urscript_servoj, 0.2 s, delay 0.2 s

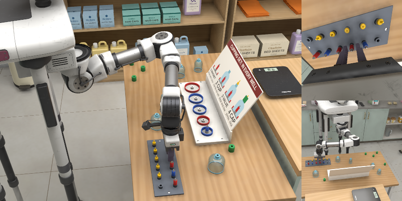R joints -7 101 90 118 81 85 81, 498 -342 35, 0 0 -100, 22 98 0, 26. Torso joints 539. Base. Camera 163 -1193 991, 24 76 -61, 95 -31 -2
servoj([-0.1158, 1.7548, 1.5755, 2.0654, 1.4127, 1.4760, 1.4207])
rq_move(195)
set_torso([0.539])
set_base([0.000, 0.000, 0.0000])

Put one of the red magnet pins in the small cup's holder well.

servoj([-0.1157, 1.7541, 1.5758, 2.0628, 1.4134, 1.4760, 1.4231])
rq_move(255)
